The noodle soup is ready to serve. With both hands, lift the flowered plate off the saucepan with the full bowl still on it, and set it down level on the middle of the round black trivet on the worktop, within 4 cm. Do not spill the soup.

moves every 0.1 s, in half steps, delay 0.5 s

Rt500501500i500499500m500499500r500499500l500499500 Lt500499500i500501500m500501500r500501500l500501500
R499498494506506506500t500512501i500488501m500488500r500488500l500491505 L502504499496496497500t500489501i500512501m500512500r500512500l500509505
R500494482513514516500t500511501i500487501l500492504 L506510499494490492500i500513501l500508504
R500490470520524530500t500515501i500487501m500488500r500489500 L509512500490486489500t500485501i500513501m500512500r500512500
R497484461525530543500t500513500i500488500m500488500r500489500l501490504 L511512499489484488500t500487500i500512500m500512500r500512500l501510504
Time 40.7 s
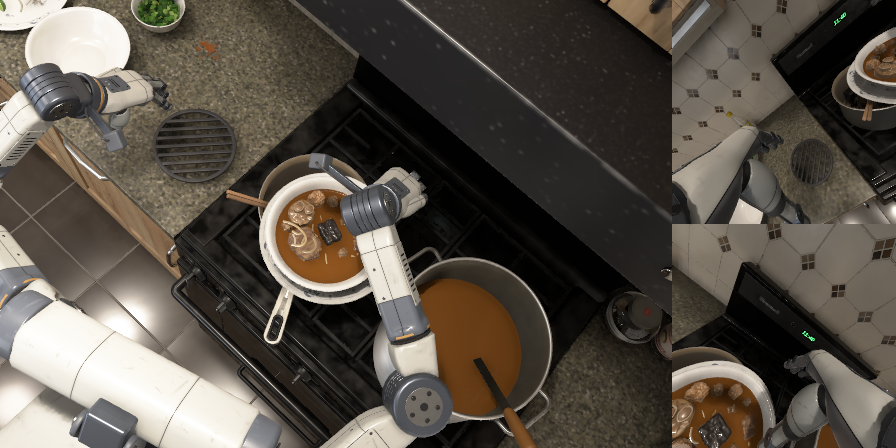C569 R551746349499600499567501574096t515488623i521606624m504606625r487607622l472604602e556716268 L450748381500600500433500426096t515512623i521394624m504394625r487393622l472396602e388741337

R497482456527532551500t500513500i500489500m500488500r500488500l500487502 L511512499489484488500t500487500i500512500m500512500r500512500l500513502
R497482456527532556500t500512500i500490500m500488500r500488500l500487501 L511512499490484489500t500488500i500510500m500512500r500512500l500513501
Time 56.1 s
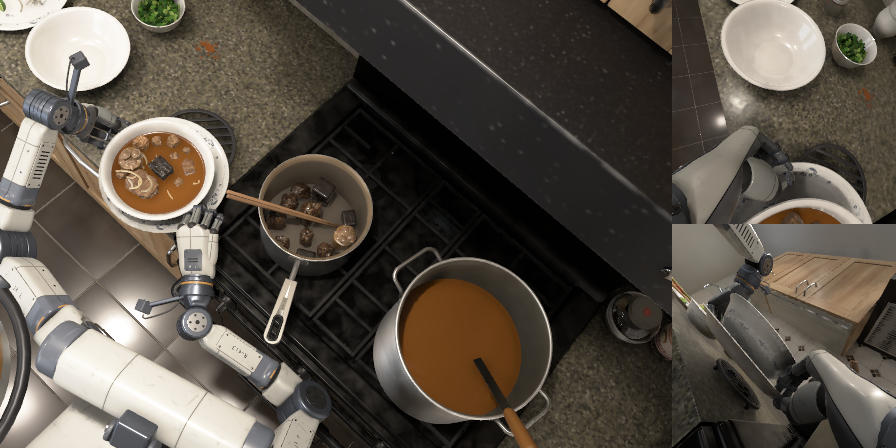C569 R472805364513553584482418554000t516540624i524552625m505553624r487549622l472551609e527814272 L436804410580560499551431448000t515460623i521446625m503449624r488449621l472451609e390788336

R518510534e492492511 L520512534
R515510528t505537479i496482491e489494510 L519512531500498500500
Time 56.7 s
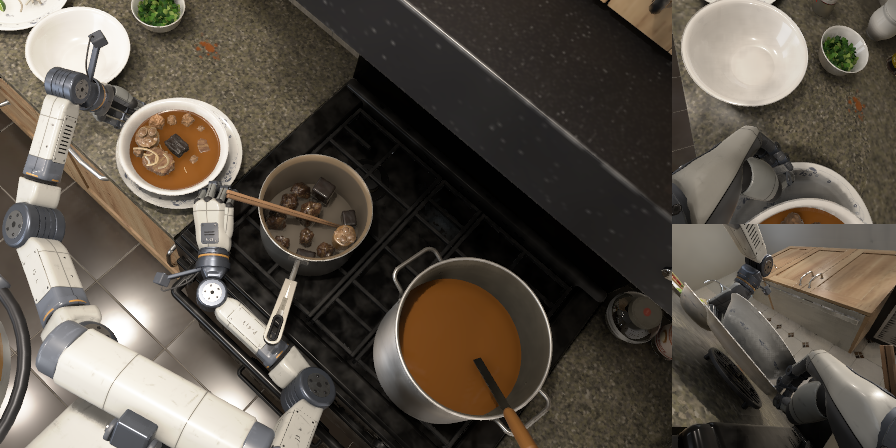C569 R479809380513553584481418555000t516540624i524552625m505553624r487549622l472551609e527806278 L442808425580560499551431449000t515460623i521446625m503449624r488450621l472451609e405784348

R503510505 L505510504
R501510502 L503508501
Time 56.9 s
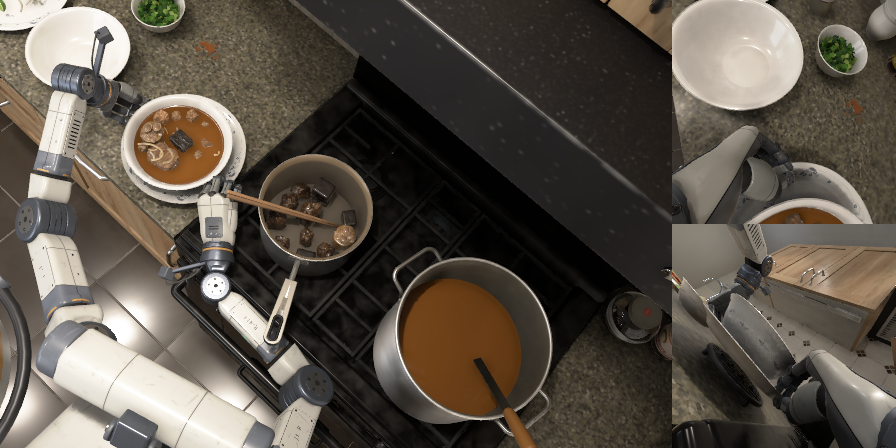C569 R480810382513553584481418555000t516540624i522553625m505553624r487549622l472551609e527806279 L443810427580560499551431449000t515460623i521446625m503449624r488450621l472451609e407784349

R499508498 L502506499m501510494
R499506498 L501504497
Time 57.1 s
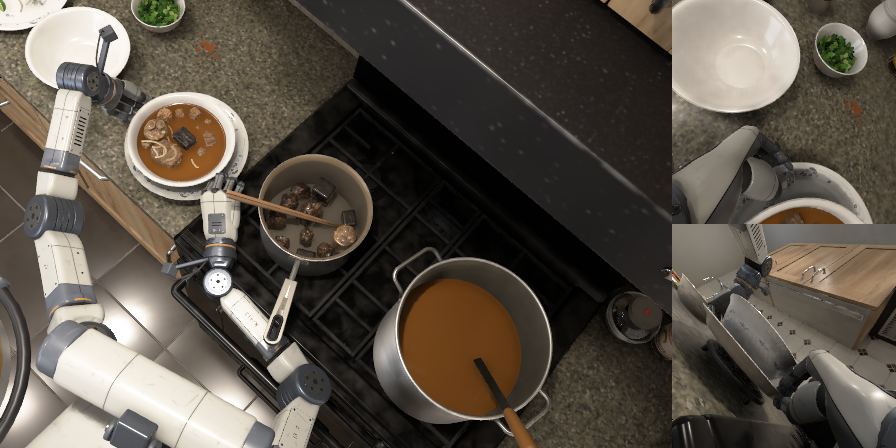C569 R481812384513553584481419555000t515540624i520553625m505553624r487549622l472551609e525806279 L444812430581559499550430449000t515460623i521446625m503449624r488450621l472451609e411783351

R499502498 L501502497
R499500498 Li498521490m503511494
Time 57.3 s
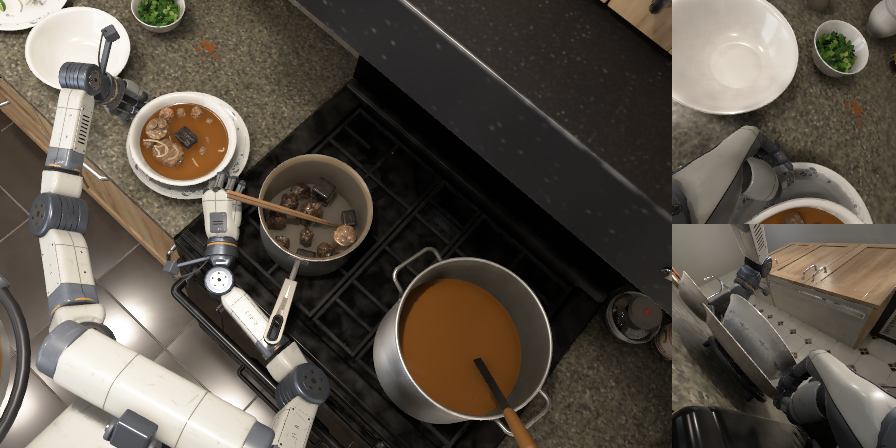C569 R482814385513553584481419555000t516540624i521553625m505553624r487549622l472551609e525806279 L445813430580559498550430449000t515460623i521446625m503449624r488450621l472451609e412783351

hold
hold
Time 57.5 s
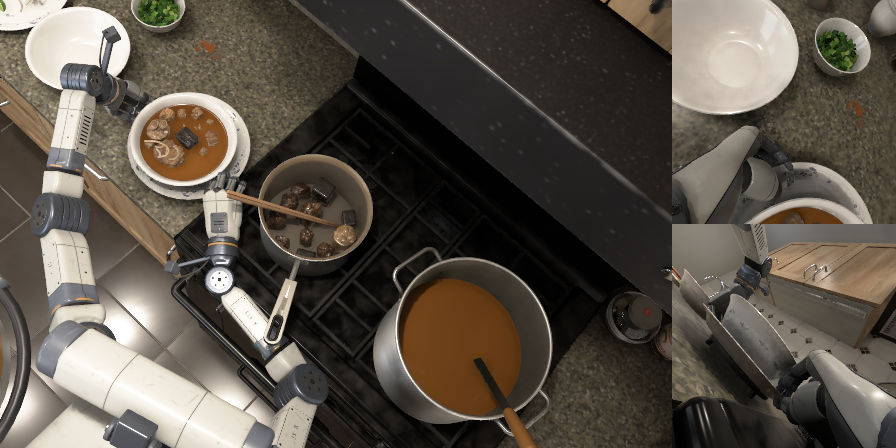C569 R482815385513553584481418555000t516540624i521553625m505553624r487549622l472551609e524807279 L445815431580559499550430449000t515460623i521446625m503449624r488450621l472451609e413783351

R500502500t503524490i499490496m500493497 L501506497t499481492i499513494m500506496r501505497
Rt500504499i500498500m500499500 Lt500497499i500502499m499501499r500501500
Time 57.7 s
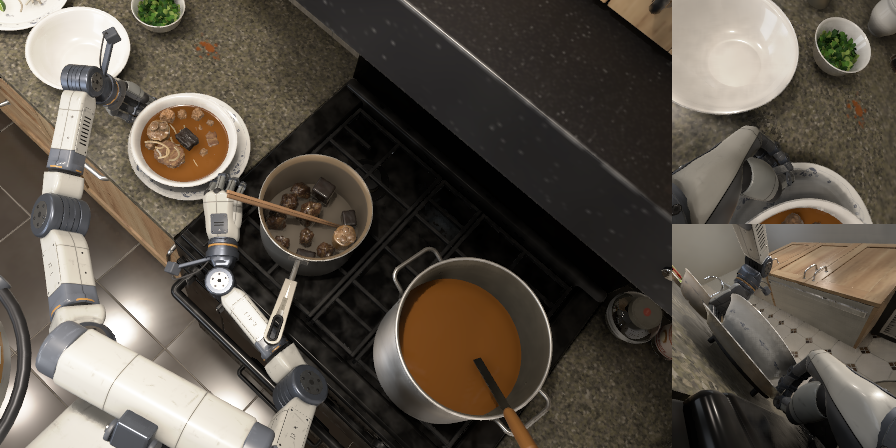C569 R482816385513553584481418554000t516540624i521553625m505553624r487549622l472551609e524807279 L445815431581559499550431448000t515460623i521447625m502449624r488450621l472451609e413784351

Rt500498500i500502500m500502500r500502500l500502500 Lt500502500i500498500m498498500r500498500l500498500
Rt500496500i500503500m500504500r500504500l500504500 Lt499503500i500496500m499496500r500496500l500496500
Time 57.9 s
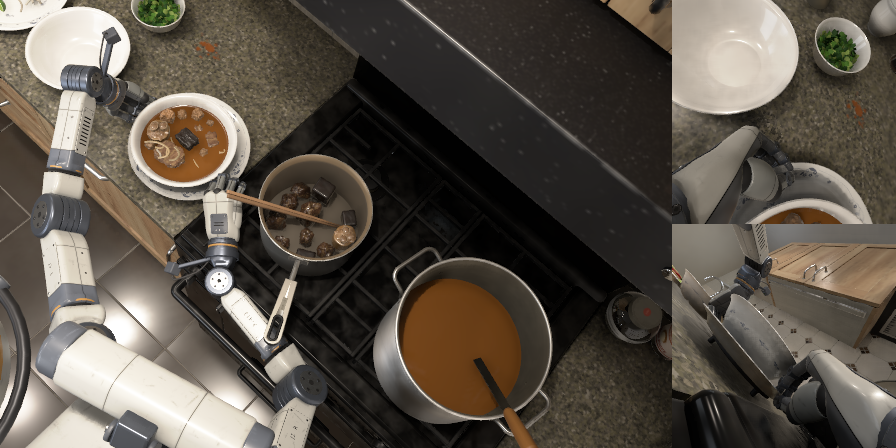C569 R482816385513553584481418554000t516540624i521553625m505553624r487549622l472551609e524807279 L445815431581559499550431448000t515460624i521447625m504449624r488450621l472451609e413784351

Rt500493500i500508500m500508500r501507499l500510500 Lt499507500i500492500m499491500r500488500l499491500
Rt500493500i500508500m500509501r500512500l500512500 Lt499508500i500492500m500491501r500490500l499489500
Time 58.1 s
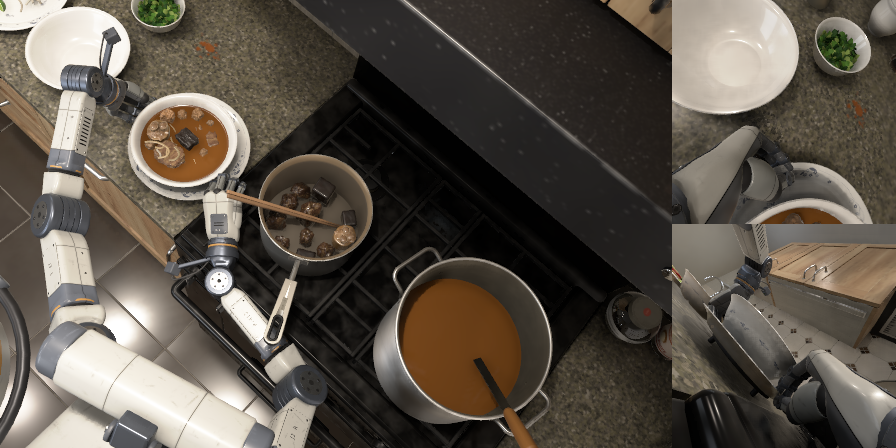C569 R482816385513553584481418554000t516540624i521553625m505553624r487549622l472551609e524807279 L445815431581559499550431448000t515461624i521447625m505449624r488450621l472451609e413784351

Rm499510501l500509500 Li500495500r500492500l500492500
Rt499493501i500502500m499509501l500505500 Lt500501500m501497501l500493500
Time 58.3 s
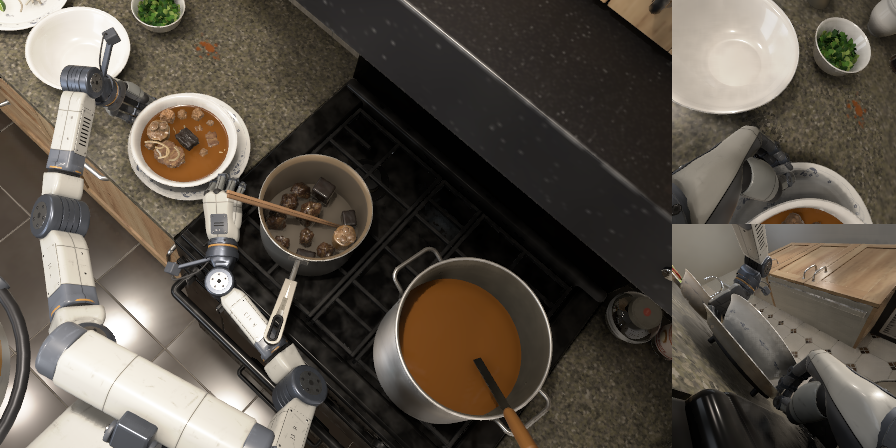C569 R482816385513553584481418554001t515539624i521554626m505554625r487549622l472551609e524807279 L445815431581559499550431448001t516462624i521445626m504448624r488449622l473451609e413784351

R499498498t499492501m499508501 L499498503501498502500r499495501
R501494488t499491502 L499494512503496505500t500501501l500497500
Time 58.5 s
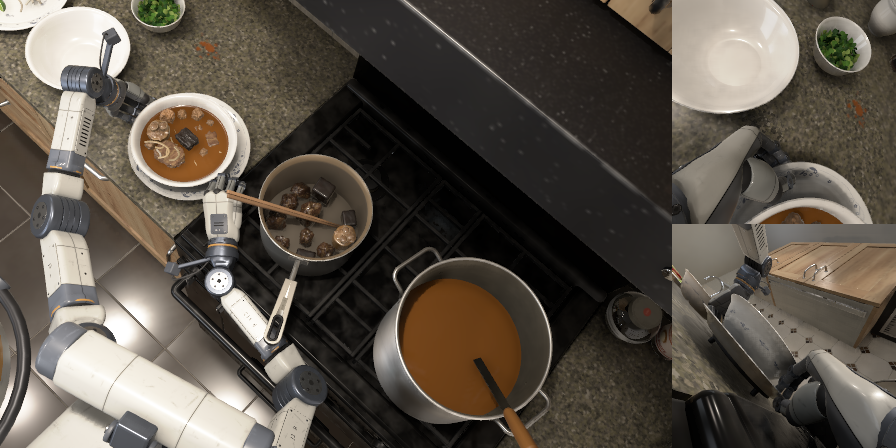C569 R482816385513553584481418555005t515537624i521557626m505556624r488553622l472555609e524807279 L445815430581559499550430449006t515465624i521442625m503444624r488445621l472447609e413784351

R502490478t499491502 L497488520505496509500r499495502
R506488472t499493502m500502501 L494480523507494512500
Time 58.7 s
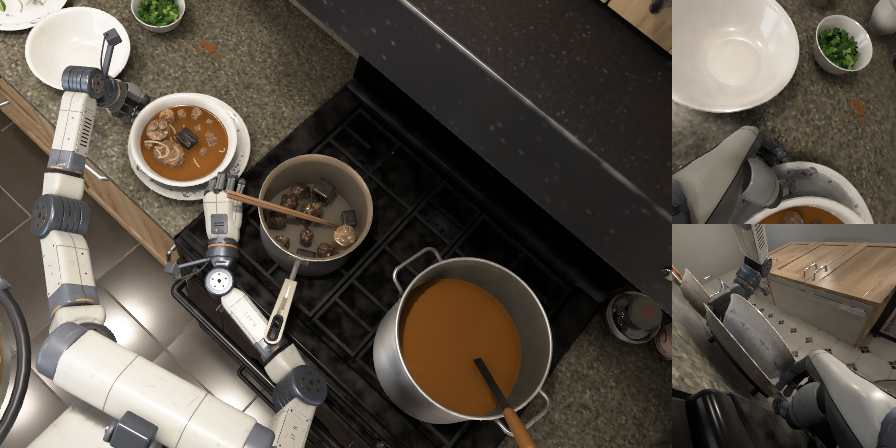C569 R482816385513553584481418555010t516536623i521561625m505560624r488559622l472562609e524807279 L445816430581559499550431449015t515468624i521438625m503439624r488441621l472441609e413784351

R508486468m500496500 L492474523507494514500r500501500
R508484464t500501500m500494500 L489468522508492516500t500499500
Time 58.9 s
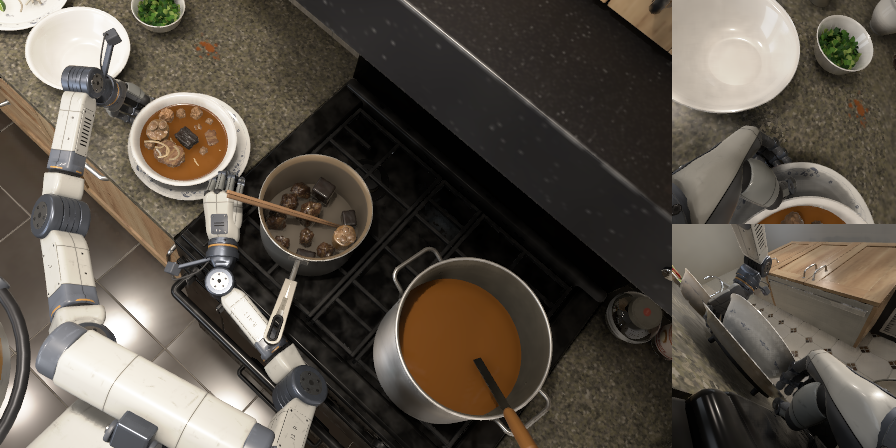C569 R482816385513553584481418555012t516536623i521562625m504563624r487562622l472564609e524807279 L445816430580559499551430449015t515468624i521437625m503438625r488440620l472437609e413784351

R503478462t501499499i500505500m501500500r500505500l500505500 L488462515506492515500
R490464460m500502500e520492494 L486454507504494512500
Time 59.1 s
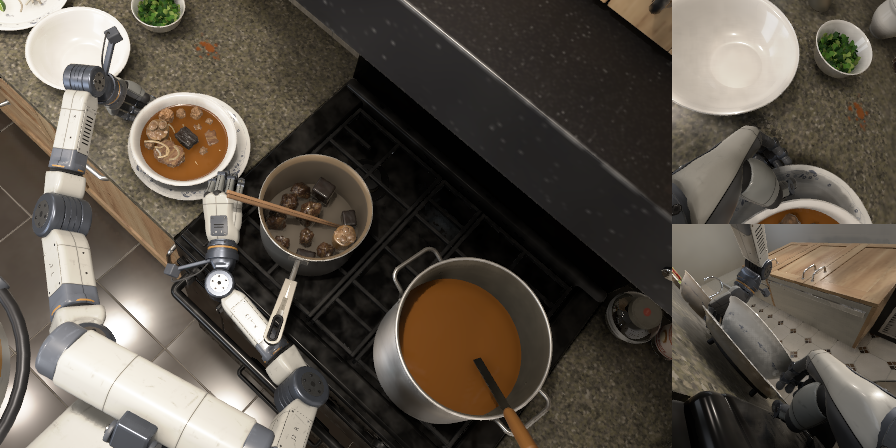C569 R482814383513553584481418555020t515530624i521562626m504568625r487563622l472565609e526808278 L445814433578562501554433449016t515469624i521437625m504438625r487436622l472436609e415782352

R478452459e514486501 L482446500504496507500t500505500i500495500m500495500r500495500l500495500
R474450459e508484507 L478440493503498505500
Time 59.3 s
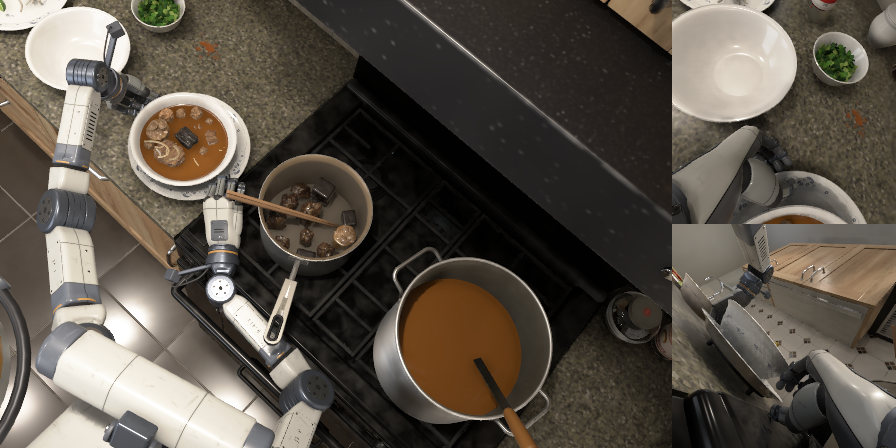C569 R482813380513553584481419555023t514527625i521562626m504568626r487563622l472565609e527808277 L444812435576565504558436449017t515469625i521437625m504438625r487435622l472436609e416781353

R474450459e512472514 L477440490
R476450459e509468518 L475440491
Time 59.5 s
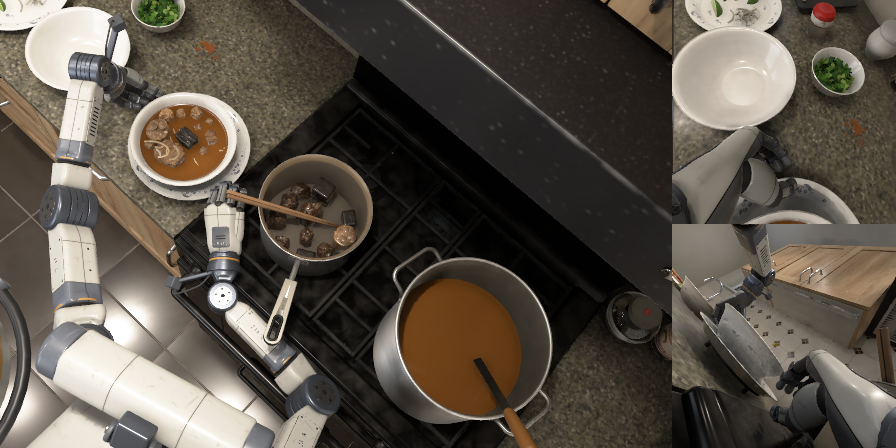C569 R483811375513553584481419555021t515528625i521563626m504564625r487563622l472566609e532809274 L442808437570570509564443449016t515469625i521437625m504438625r487437622l472435609e418777354

R480458466e503478514 L476452493
R488478481 L488474495
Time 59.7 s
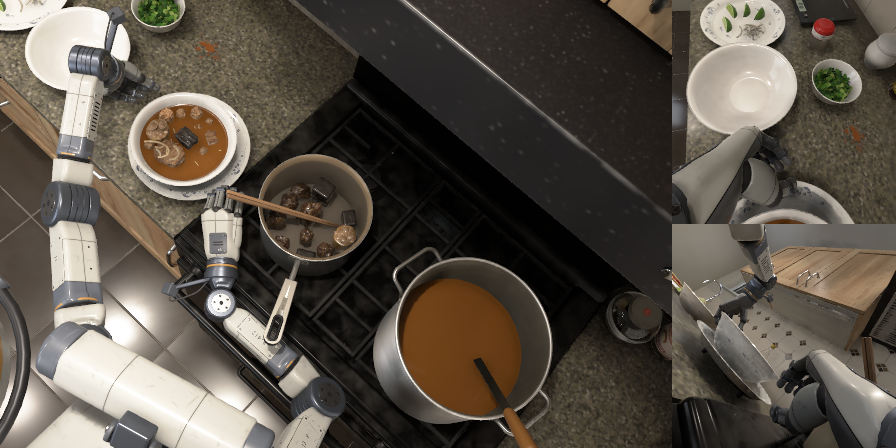C569 R482807372513553584481419555025t515526624i521566626m504567625r487567622l472569609e533808274 L440804438569572510566445449016t515469624i521437625m504438625r487437622l472435609e419776354

L497494499
R501500502
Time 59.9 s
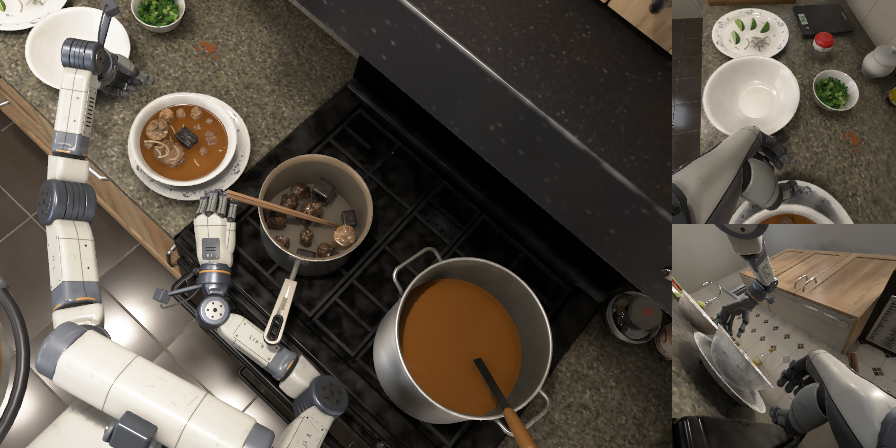C569 R478800366513553584481419555026t515526624i521567626m504567625r487567622l472570609e535804275 L437795437567573511567446449025t515473625i521433625m504433625r487432622l472431609e417772354

hold
hold
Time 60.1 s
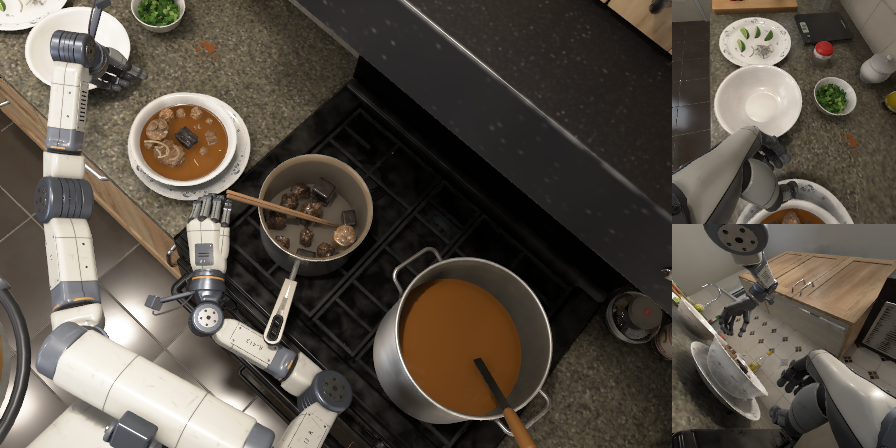C569 R476796362513553584481419555026t515526624i521567626m504567625r487567622l472570609e535803276 L435790436567573512567446449026t515474624i521432625m504433625r487432622l472431609e417770354

hold
hold
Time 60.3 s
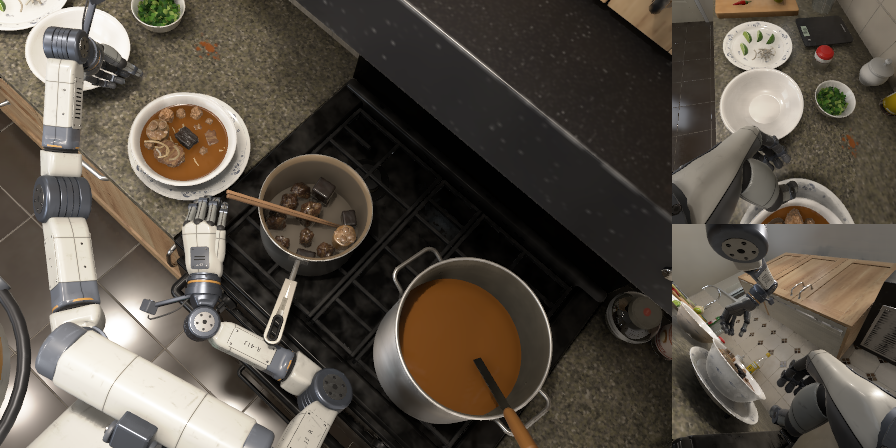C569 R476794361513553583481419555026t515526624i521567626m504567625r487568622l472570609e535802277 L434788435567573512567446449026t515474624i521432625m504433625r487432622l472431609e417768354

hold
hold
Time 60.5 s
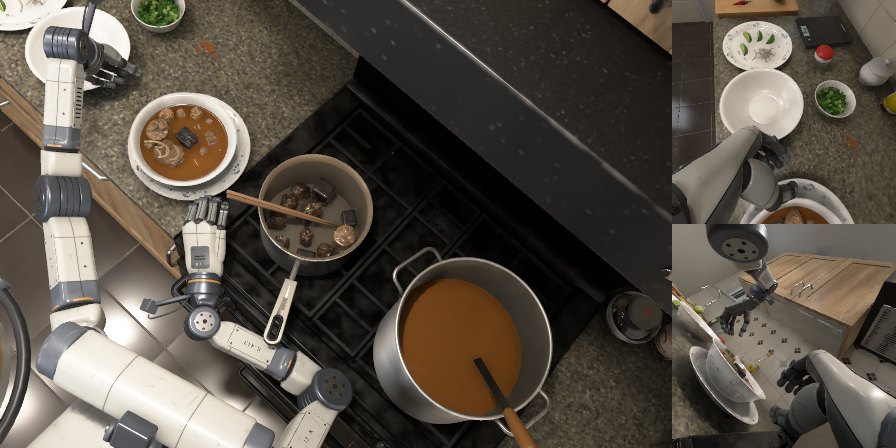C569 R476794361513554583481419555026t515526624i521567626m504567625r487568622l472570609e535802277 L434788435567573511567446449026t515474624i521432625m504433625r487432622l472431609e417768354

hold
hold
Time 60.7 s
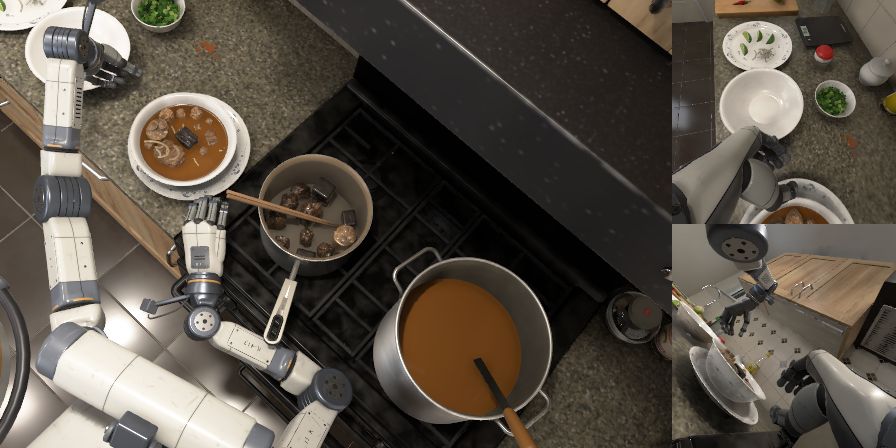C569 R476794361513553583481419555026t515526624i521567626m504567625r487568622l472570609e535802277 L434789435567573511567446449026t515474624i521432625m504433625r487432622l472431609e417768354

hold
hold
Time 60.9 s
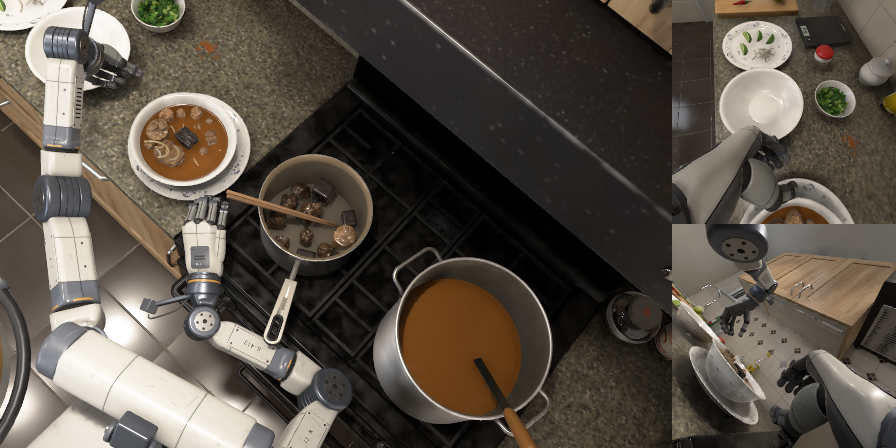C569 R476794361513553583481419555026t515526624i521567626m504567625r487568622l472570609e535802277 L434789435567573511567446449026t515474624i521432625m504433625r487432622l472431609e417768354

hold
hold
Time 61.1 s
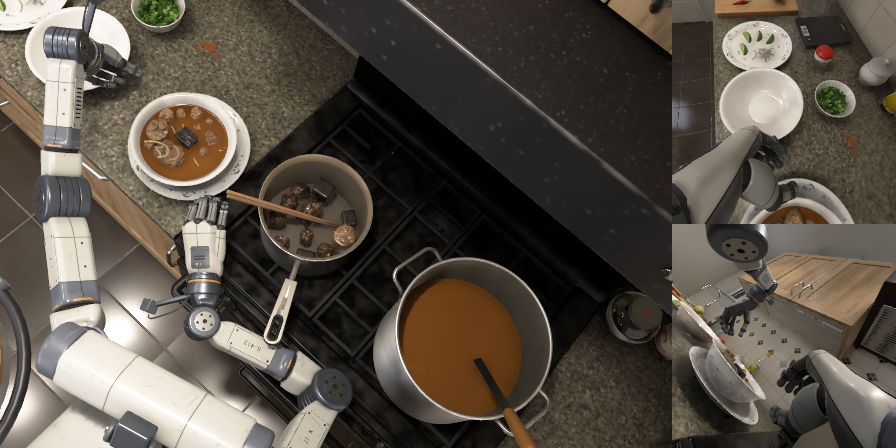C569 R476794361513553583481419555026t515526624i521567626m504567625r487568622l472570609e535802277 L434789435567573511567446449026t515474624i521432625m504433625r487432622l472431609e417768354

hold
hold
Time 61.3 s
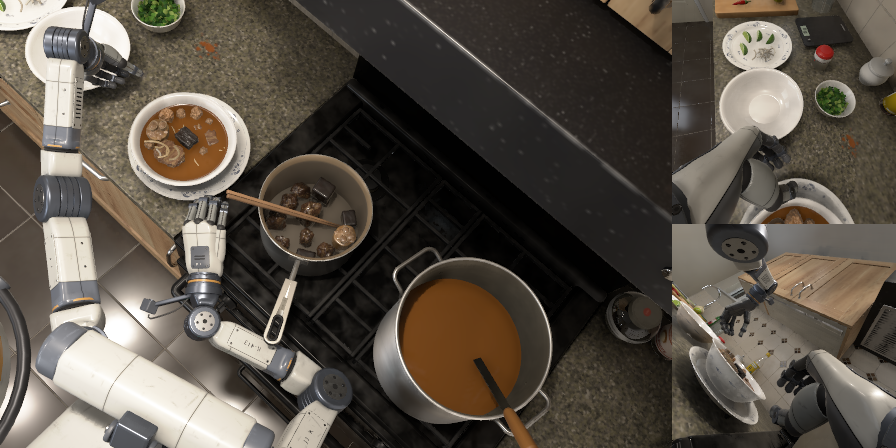C569 R476794361513553583481419555026t515526624i521567626m504567625r487568622l472570609e535802277 L434789435567573511567446449026t515474624i521432625m504433625r487432622l472431609e417768354

hold
hold
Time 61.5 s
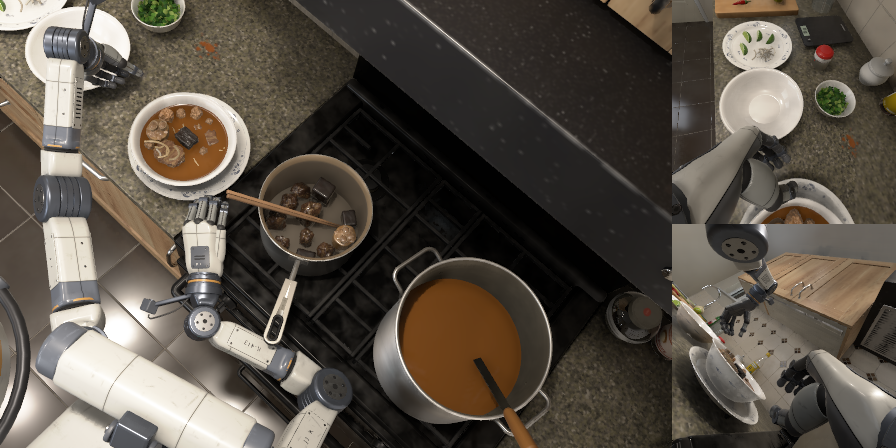C569 R476794361513553583481419555026t515526624i521567626m504567625r487568622l472570609e535802277 L434789435567573511567446449026t515474624i521432625m504433625r487432622l472431609e417768354

hold
hold
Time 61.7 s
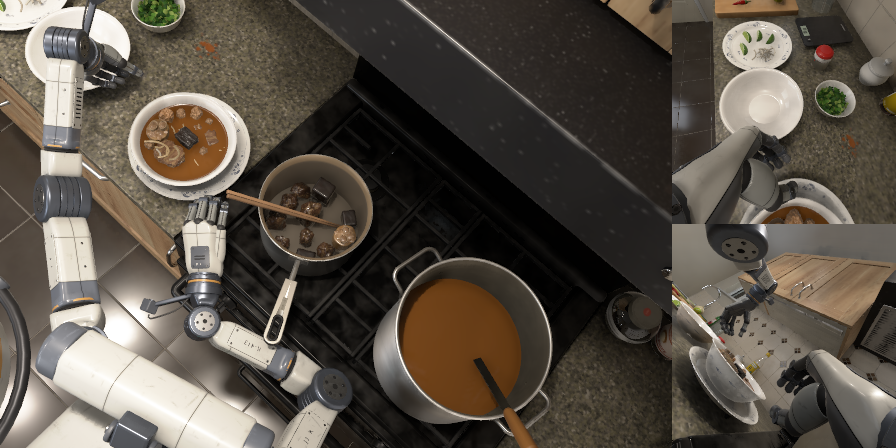C569 R476794361513553583481419555026t515526624i521567626m504567625r487568622l472570609e535802277 L434789435567573511567446449026t515474624i521432625m504433625r487432622l472431609e417768354

hold
hold
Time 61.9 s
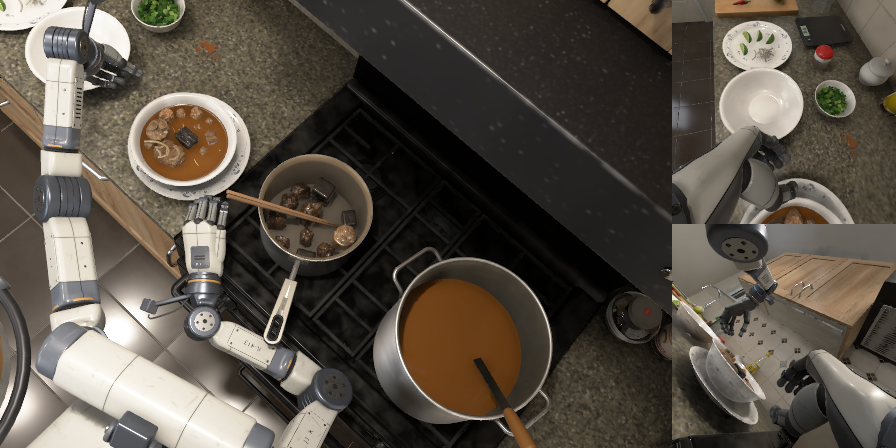C569 R476794361513553583481419555026t515526624i521567626m504567625r487568622l472570609e535802277 L434789435567573511567446449026t515474624i521432625m504433625r487432622l472431609e417768354

done
